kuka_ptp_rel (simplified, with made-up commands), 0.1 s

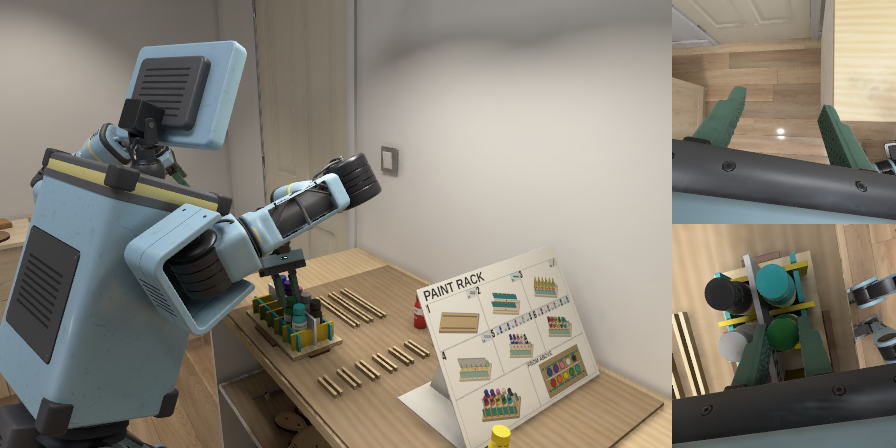R joints 136 20 -118 121 -74 86 17, 352 -149 116, -11 -39 -91, -96 27 0, 27. L joints 114 86 -52 130 -90 93 13, 414 396 339, 57 0 -82, -41 -86 -29, 70. Torso joints 425. Base. Camera -354 -932 651, 71 63 -30, 66 -75 -1

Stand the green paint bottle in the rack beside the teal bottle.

R: GRIP(0.1)
